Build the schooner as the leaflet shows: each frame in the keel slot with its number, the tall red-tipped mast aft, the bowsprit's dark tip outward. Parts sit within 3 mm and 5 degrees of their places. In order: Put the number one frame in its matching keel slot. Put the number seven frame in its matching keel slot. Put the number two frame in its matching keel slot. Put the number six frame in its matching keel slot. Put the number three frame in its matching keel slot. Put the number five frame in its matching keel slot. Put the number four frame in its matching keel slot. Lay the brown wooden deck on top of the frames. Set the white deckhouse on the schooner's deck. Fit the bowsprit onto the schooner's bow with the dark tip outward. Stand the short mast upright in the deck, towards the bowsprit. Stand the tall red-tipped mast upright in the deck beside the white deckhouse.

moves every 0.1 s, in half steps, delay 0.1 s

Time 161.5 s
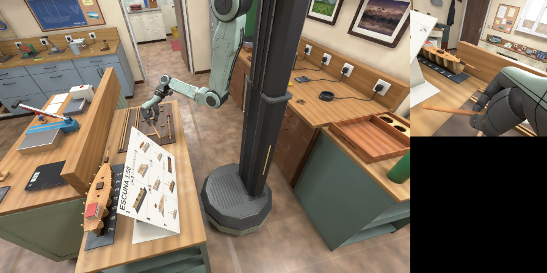C543 R408667464495591459413476456000t519544648i522566650m508555576r486552568e507625458

R459448403513468543500
R460452405513466543500t504515496
R460456405514466542500
R460460405514468542500
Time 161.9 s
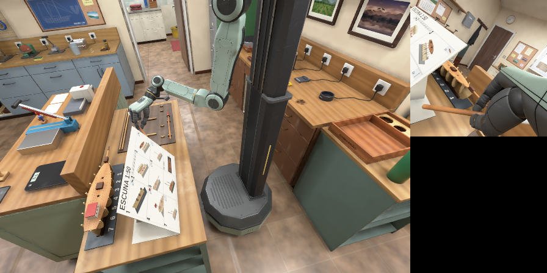C543 R399655443476591466438459433000t519544648i522566650m508555576r486552568e507625454

R459462406514466542500
R459466406513466543500
R460472407513466543500
R460476407514466542500
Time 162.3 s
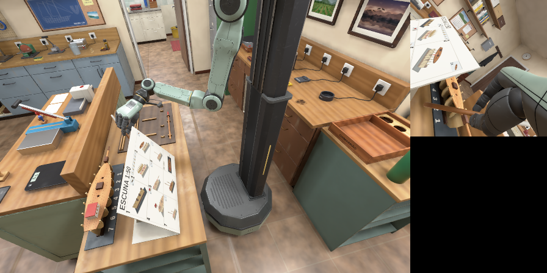C543 R389647422456584468471453416000t519544649i522566650m508555576r486552568e502624452

R459478406514466542500
R457482407514468542500
R458484409514468542500
R458484411514466542500
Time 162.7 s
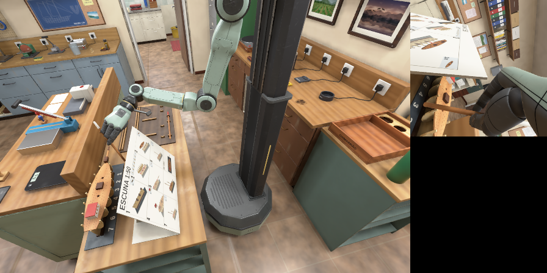C543 R380642401440572464508460409000t519544649i522566650m508555576r486552568e492622449

R461486419513470538500
R466492428511474532500
R474506447508480524500
R482520466506486518500
